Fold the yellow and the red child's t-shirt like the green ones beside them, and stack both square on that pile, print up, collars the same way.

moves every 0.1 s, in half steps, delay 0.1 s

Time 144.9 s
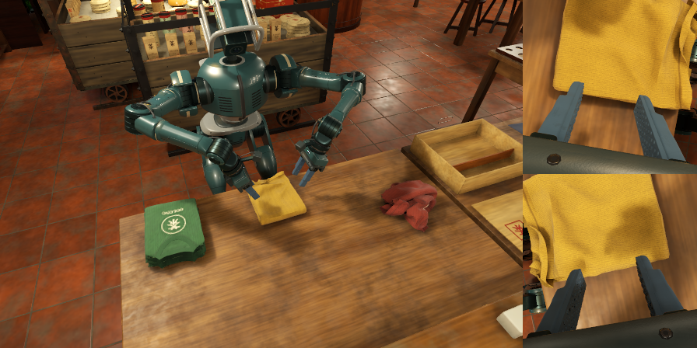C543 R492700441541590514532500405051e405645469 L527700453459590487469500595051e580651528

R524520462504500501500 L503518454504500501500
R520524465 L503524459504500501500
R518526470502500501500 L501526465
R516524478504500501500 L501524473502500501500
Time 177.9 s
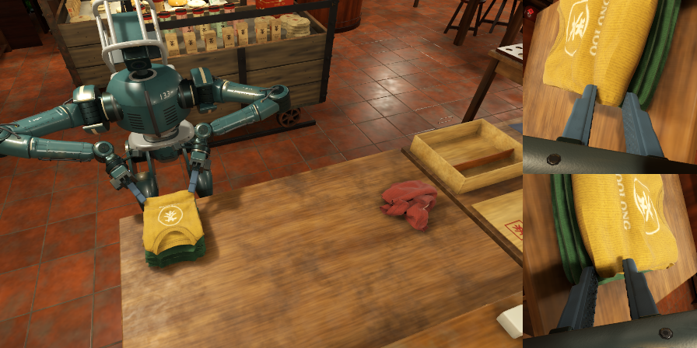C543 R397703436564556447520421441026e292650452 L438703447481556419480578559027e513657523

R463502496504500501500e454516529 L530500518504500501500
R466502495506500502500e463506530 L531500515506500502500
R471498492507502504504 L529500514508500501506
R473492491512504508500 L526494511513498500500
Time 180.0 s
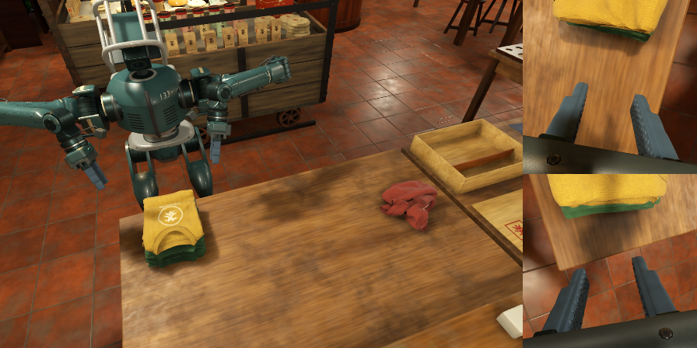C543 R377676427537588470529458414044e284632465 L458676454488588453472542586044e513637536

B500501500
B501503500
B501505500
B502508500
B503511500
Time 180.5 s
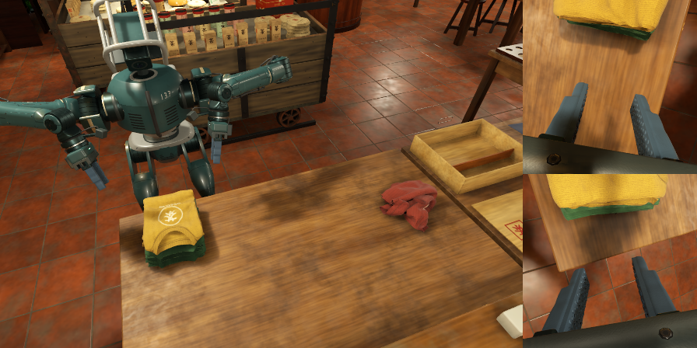C543 R379676427537588470529458414044e286632466 L459676454488588453472542586044e515637537

B504513500
B504515500
B504518500
B505521500
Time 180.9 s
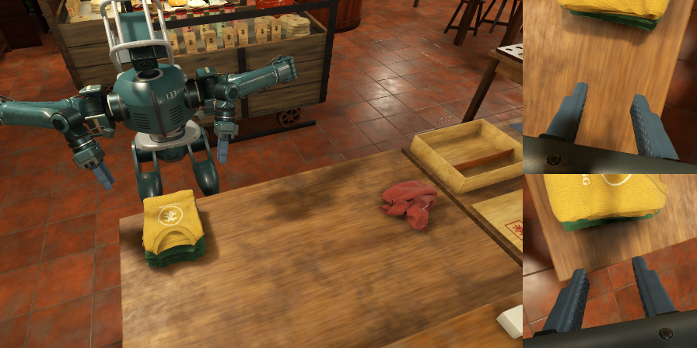C543 R385676428538588470529458414044e293632466 L465676454488588453472542586044e522637537

B506524500
B507525500
B507527500
B507529500
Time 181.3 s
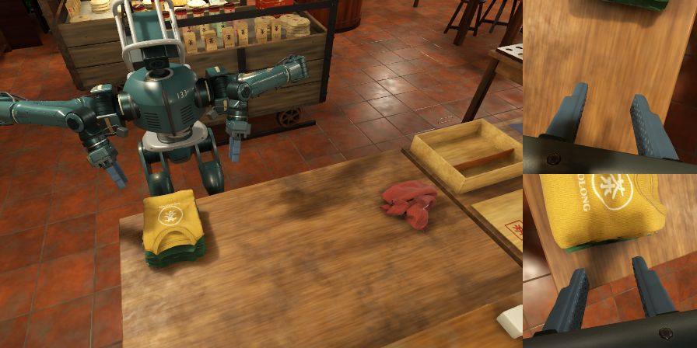C543 R395676428537588470529458414044e304632467 L476676455488588453472542586044e533637538

B508531500
B508533501
B509534501
B509535500
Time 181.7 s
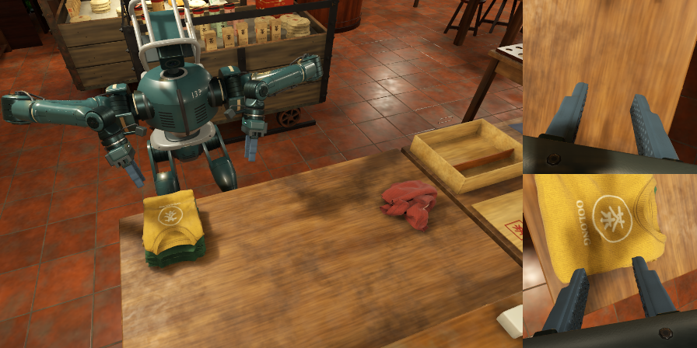C543 R412676430537588470529458414044e319632468 L492676457488588453471542586044e547637539

B510537500
B510538500
B510538500
B510539500
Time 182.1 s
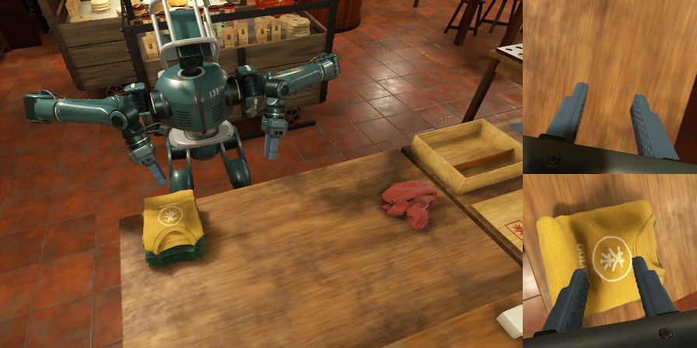C543 R429676431537588470529458414044e336632469 L509676458488588453471542586044e564637540

B510540500
B510540500
B510540500
B510540500
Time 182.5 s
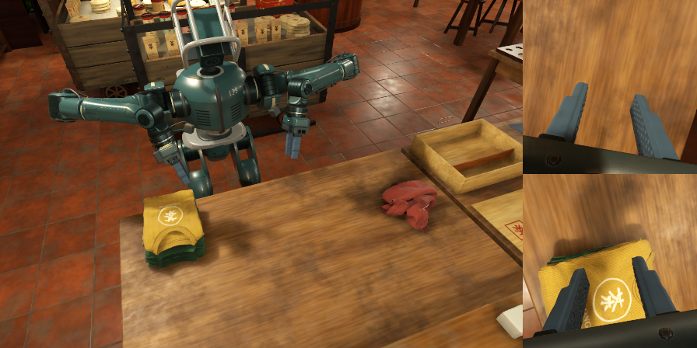C543 R446676432538588470529458414044e354632470 L527676459488588453471542586044e582637541

B510540500
B510539500
B510539500
B510538501
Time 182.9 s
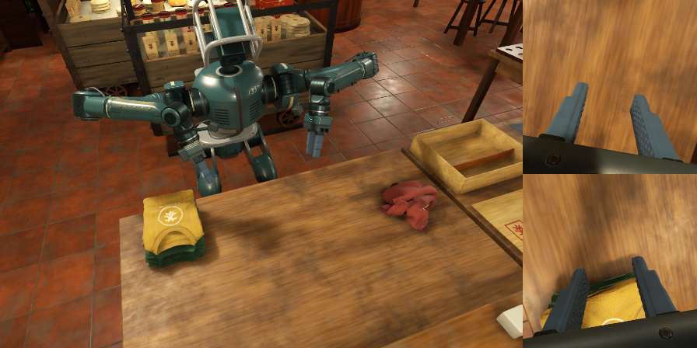C543 R462676433537588470529458414044e371632471 L543676460488588453471542586044e600637543

B509537501
B509535500
R500500500 B509534500
B509532500
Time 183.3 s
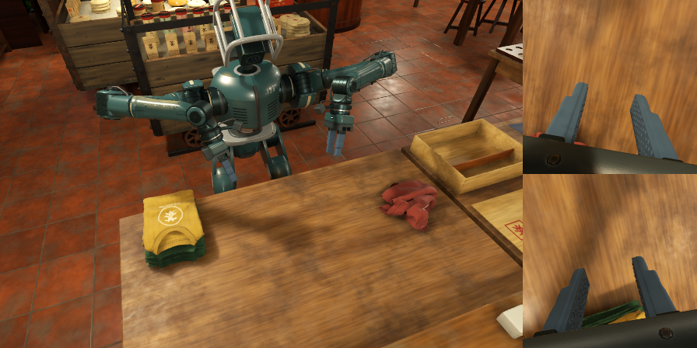C543 R478676434537588470529458414044e388632472 L559676461488588453471542586044e616637544

B508531500
B507529500
B507527500
B507526500
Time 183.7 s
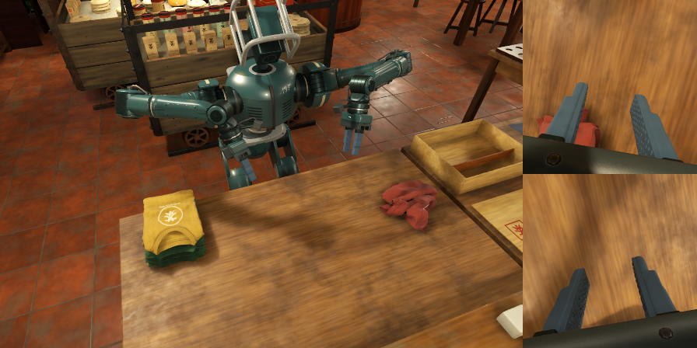C543 R492676435538588470529458414044e401632473 L573676462488588453471542586044e629637545

B506523500
B505521500
B504518500
B504515500
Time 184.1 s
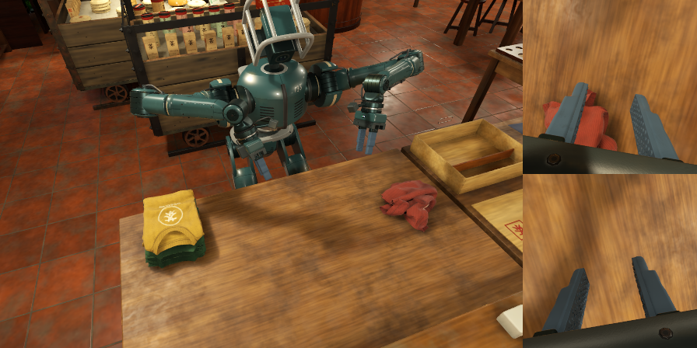C543 R502676436537588470529458414044e410632474 L583676463488588453471542586044e639637546

B504513500
B503511500
B502508500
B501505500
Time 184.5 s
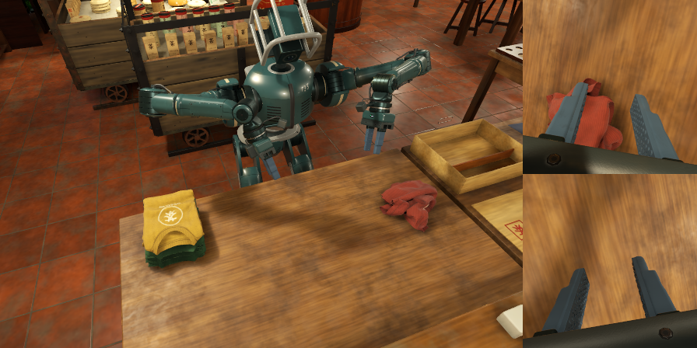C543 R508676436537588470529458414044e415632474 L588676463488588453471542586044e644637546

hold
hold
R510502501500494500500 L503496505502500501500
R523504501499488502500 L506492508
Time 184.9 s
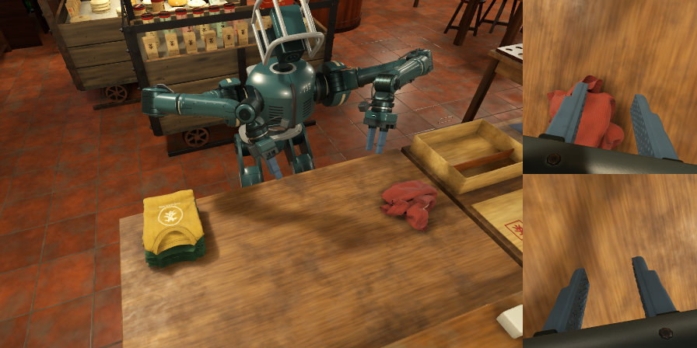C543 R509676436538588470530458414044e416632474 L589676464488588454471542586044e644637546

R537506502497480501500 L509488511504500501500
R546508503497474501500 L511484516506500502500
R549510504497472501500 L513482519506500502500
R554512503497470503500 L515482520508500503500
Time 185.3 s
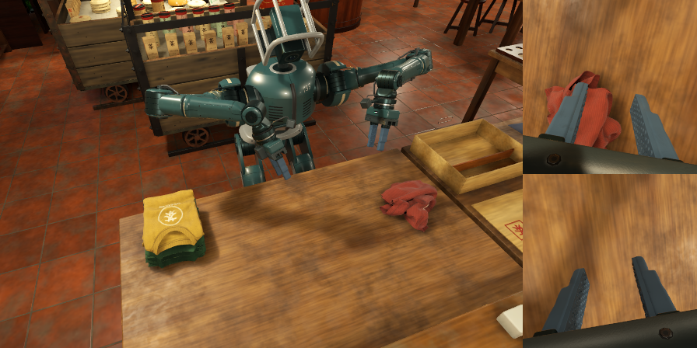C543 R517678437541588475543457420044e423631469 L591673467487589456471539587044e645637549

R558514505497468503500 L516482520508500503500
R556514504497468501500e547496474 L516482520508500503500
R556514504497468501500 L514482522508500503500
R556516504497468501500 L514482522508500503500
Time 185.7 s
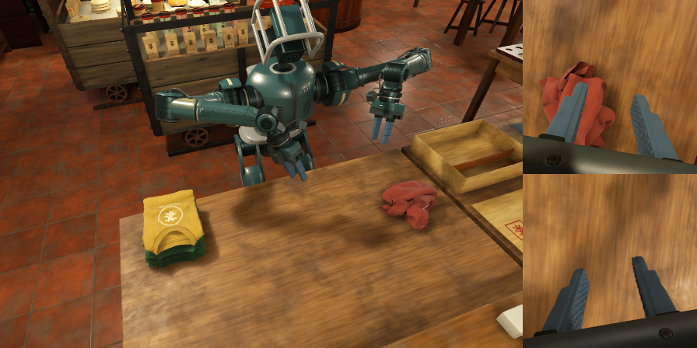C543 R531681438544588485564457436044e433630463 L595669472485591462470533590044e645638552

R554518503497468503500 L515484520506500502500
R554518503497470503500 L515484520506500502500
R554518501497470503500 L516482520508500503500
R554518501497468501500 L516482520508500503500
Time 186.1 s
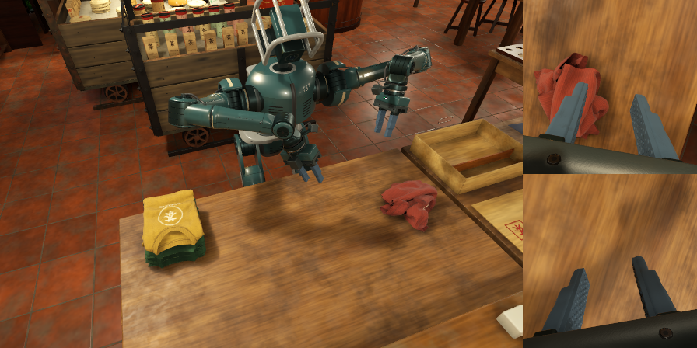C543 R541685439545589492576457451044e444632457 L598666475484592465469529591044e646638554

R554518503497470491500 L515484520506500502500
R552520503494474481497 L514486522504500501500
R552522501491474476497e516534484 L516484522504500501500
R554524501491472476500 L516484520504500501500
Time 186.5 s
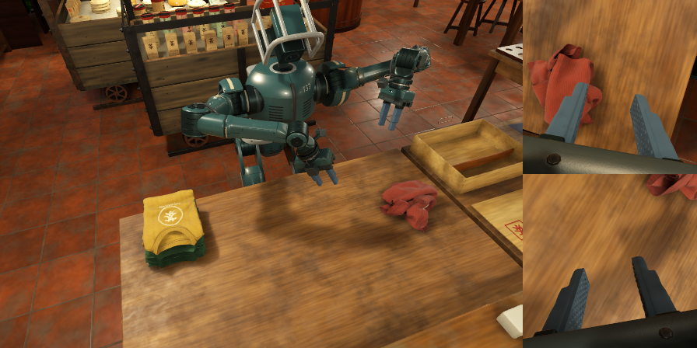C543 R553689439553585500581449470041e450639453 L601662480483593469469525592044e646639557

R554526501493472477500 L516484520504500501500
R552526501493474477500 L516486520504500499500
R552526503493474477500 L516486520504500499500
R552528503493474477496 L516486522504500501500
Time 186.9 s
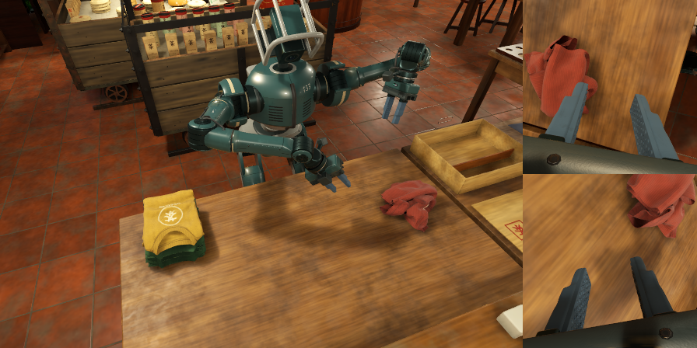C543 R566695440568573509574433492041e455651449 L605658485482594472469522593044e647640560

R552530501493474477500 L516486520504500501500
R550530502493474477500 L516486520504500501500
R548530501493474477500 L515488520
R544528502494478479500 L513490517504500501500
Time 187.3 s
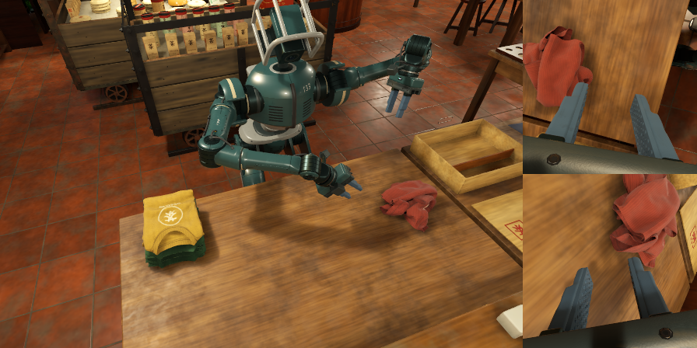C543 R576701440576562519562422507037e462666447 L608656489481595474469519593044e647641562

R535522501495482484500 L510492514
R525516500496486488500 L508494509
R513508500 L504496506
hold
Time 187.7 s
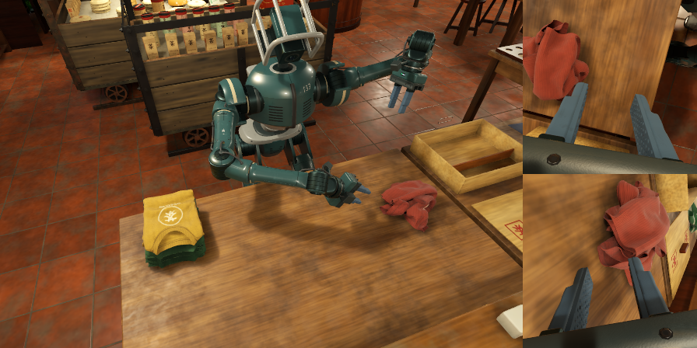C543 R583705440579555526552416517037e467674448 L610654492481595475469518593044e647641563

hold
hold
R500500500504504501500
R501500498509510505500
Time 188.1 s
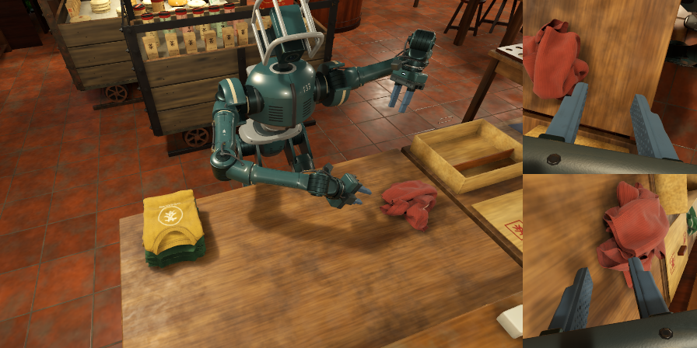C543 R583705440580555526553416514037e467674448 L611654492481595476469518593044e647641563

R501500496514516509500
R503500497515518511503
R503500497518522515500
R504502495520524515500e509466499
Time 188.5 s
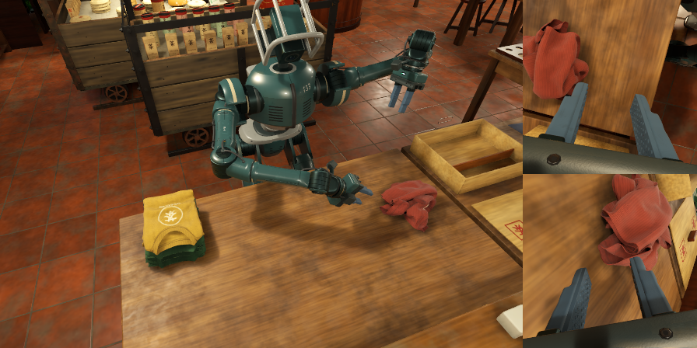C543 R583705440578559522560420498040e468669448 L611654492481595476469518593044e647641563

R504500495520524515500
R506500496520524515504
R505502497520526515500
R505502497521526513500
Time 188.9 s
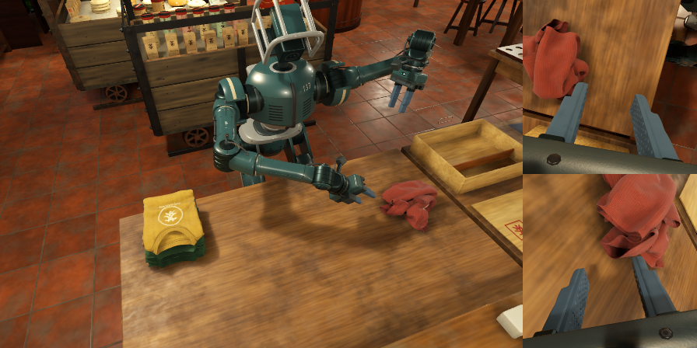C543 R584706439574565516567431472044e471662448 L611654492481595476469518593044e647641563

R505500497521524513500
R506502496520524515504
R507502498520524515500
R506502500520524515500
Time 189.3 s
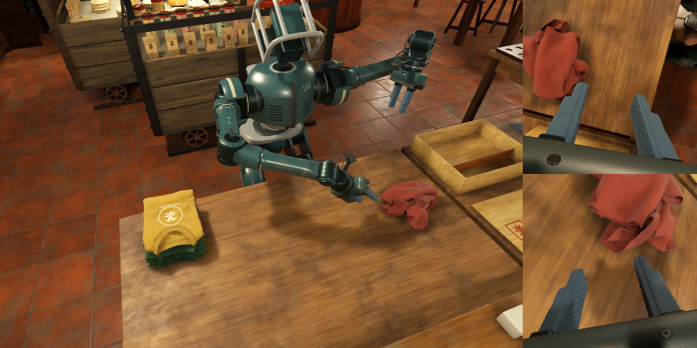C543 R586706438570570514567443452048e475657448 L611654492481595476469518593044e647641563

R507502498520526515500
R509502499520524515504
R509504499521524513500e527478509
R508504501521524513500
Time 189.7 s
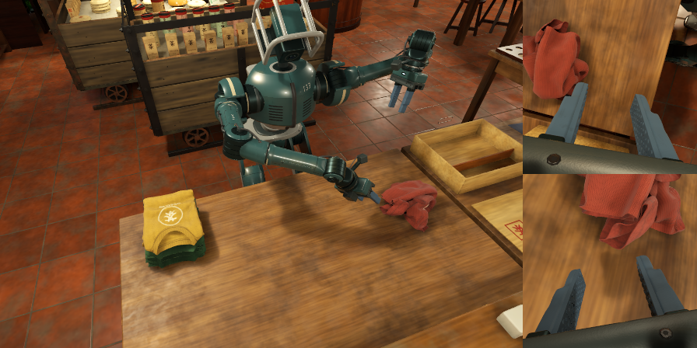C543 R587707438565575513561459433052e480653450 L611654492481595476469518593044e647641563

R508502501520524515500
R508502501520524515505
R508506501520526515500
R508506501520526515500
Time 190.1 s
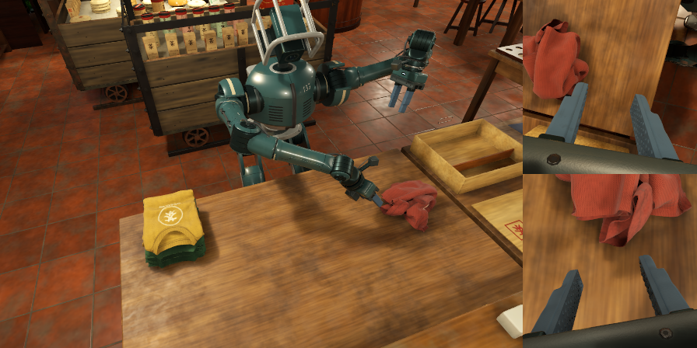C543 R589708438558580513551477417057e486650452 L611654492481595476469518593044e647641563

R510504501521524513500
R510504501521524513503
R510506501518522515500
R510506501515518513500
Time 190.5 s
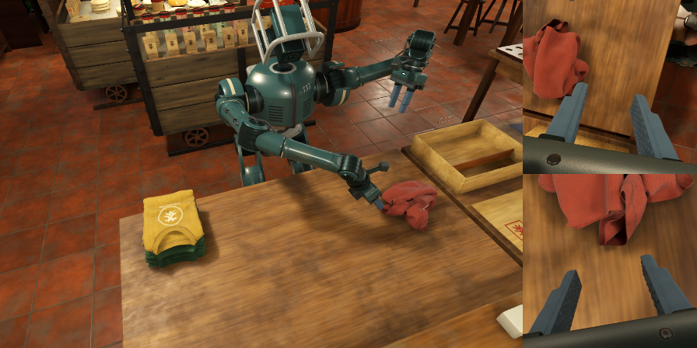C543 R591709438552584516536495407060e493650454 L610654492481595476469518593044e647641563

R514510503508510509500
R516516503503504505500
R519520506499500504500
R521522505496500505500
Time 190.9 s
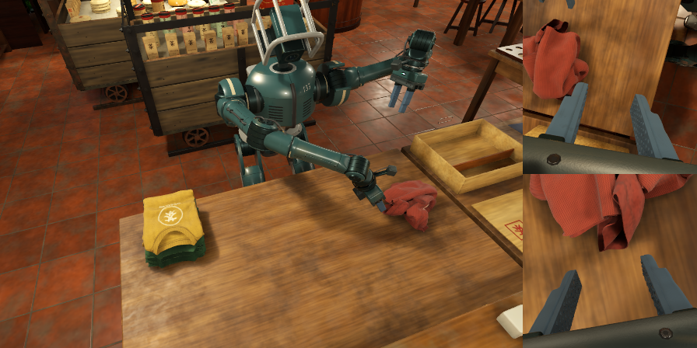C543 R595712439548586516532500405060e499652457 L611654492481595476469518593044e647641563

R521526505498500506500
R521526505499500504500
R517524506499500504500
R515520505
